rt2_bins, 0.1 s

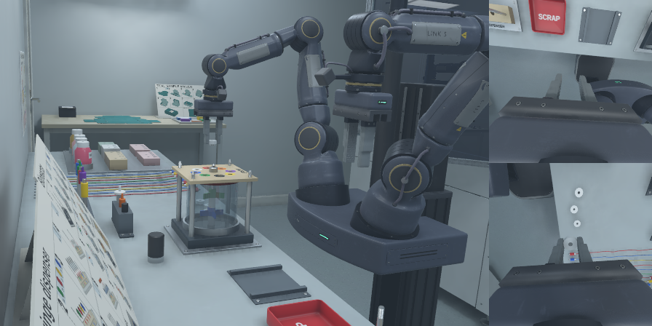R 354 -328 210, 0 -1 -100, 100 2 0, 25. L 308 340 280, 0 0 -100, 0 -100 0, 34. Base. Camera 838 1057 432, -39 -90 -19, -92 39 5

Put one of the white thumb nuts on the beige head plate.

0 129 142 131 128 128 157 255 128 128 128 128 128 128 177 128 128 128
